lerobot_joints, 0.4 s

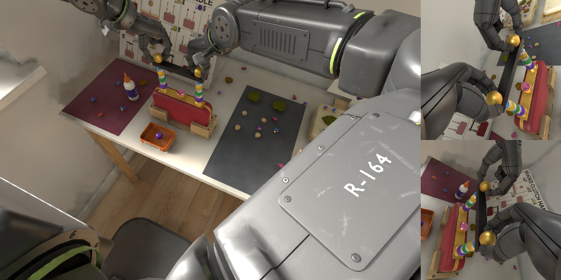R joints 104 33 -115 99 98 -34 2, 531 -33 254, 0 -1 -100, 48 88 -1, 18, tips 13 24 104, 20 55 105, 5 54 104, -8 34 53, -17 33 48. L joints 107 41 -118 109 75 -38 36, 530 90 254, 0 0 -100, -76 65 0, 18, tips 13 -24 104, 20 -56 105, 5 -54 105, -8 -34 54, -18 -33 49. Torso joints 787. Base. Camera 149 -219 644, 47 17 -87, 41 -91 4
{"right_j1.pos": 104.3, "right_j2.pos": 32.7, "right_j3.pos": -115.3, "right_j4.pos": 99.1, "right_j5.pos": 98.4, "right_j6.pos": -34.4, "right_j7.pos": 1.5, "right_grip.pos": 22, "right_thumb_x.pos": 12.5, "right_thumb_y.pos": 24.3, "right_thumb_z.pos": 103.9, "right_index_x.pos": 19.9, "right_index_y.pos": 55.1, "right_index_z.pos": 105.3, "right_middle_x.pos": 5.1, "right_middle_y.pos": 54.4, "right_middle_z.pos": 104.4, "right_ring_x.pos": -7.8, "right_ring_y.pos": 33.6, "right_ring_z.pos": 52.8, "right_little_x.pos": -17.4, "right_little_y.pos": 32.7, "right_little_z.pos": 48.2, "left_j1.pos": 107.1, "left_j2.pos": 41.5, "left_j3.pos": -118.1, "left_j4.pos": 108.8, "left_j5.pos": 75.1, "left_j6.pos": -37.7, "left_j7.pos": 35.9, "left_grip.pos": 23, "left_thumb_x.pos": 13.0, "left_thumb_y.pos": -24.3, "left_thumb_z.pos": 104.3, "left_index_x.pos": 19.7, "left_index_y.pos": -55.9, "left_index_z.pos": 105.1, "left_middle_x.pos": 5.0, "left_middle_y.pos": -54.3, "left_middle_z.pos": 105.0, "left_ring_x.pos": -8.2, "left_ring_y.pos": -33.9, "left_ring_z.pos": 54.5, "left_little_x.pos": -18.1, "left_little_y.pos": -32.8, "left_little_z.pos": 49.1, "t1.pos": 787.3, "forward.pos": 0.0, "left.pos": 0.0, "turn_left.pos": 0.0}

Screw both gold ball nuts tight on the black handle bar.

{"right_j1.pos": 105.1, "right_j2.pos": 29.1, "right_j3.pos": -114.7, "right_j4.pos": 108.4, "right_j5.pos": 60.3, "right_j6.pos": -52.2, "right_j7.pos": 71.5, "right_grip.pos": 3, "right_thumb_x.pos": 15.1, "right_thumb_y.pos": 37.5, "right_thumb_z.pos": 99.9, "right_index_x.pos": 19.0, "right_index_y.pos": 48.1, "right_index_z.pos": 103.3, "right_middle_x.pos": 5.2, "right_middle_y.pos": 49.2, "right_middle_z.pos": 102.5, "right_ring_x.pos": -8.8, "right_ring_y.pos": 33.6, "right_ring_z.pos": 49.9, "right_little_x.pos": -17.2, "right_little_y.pos": 32.7, "right_little_z.pos": 45.8, "left_j1.pos": 94.4, "left_j2.pos": 41.2, "left_j3.pos": -102.5, "left_j4.pos": 92.9, "left_j5.pos": 114.4, "left_j6.pos": -49.3, "left_j7.pos": -38.0, "left_grip.pos": 2, "left_thumb_x.pos": 14.0, "left_thumb_y.pos": -40.0, "left_thumb_z.pos": 99.6, "left_index_x.pos": 18.8, "left_index_y.pos": -46.7, "left_index_z.pos": 102.8, "left_middle_x.pos": 5.0, "left_middle_y.pos": -46.9, "left_middle_z.pos": 102.3, "left_ring_x.pos": -8.2, "left_ring_y.pos": -33.8, "left_ring_z.pos": 51.3, "left_little_x.pos": -16.7, "left_little_y.pos": -32.9, "left_little_z.pos": 46.1, "t1.pos": 788.4, "forward.pos": -0.1, "left.pos": -0.1, "turn_left.pos": 0.0}
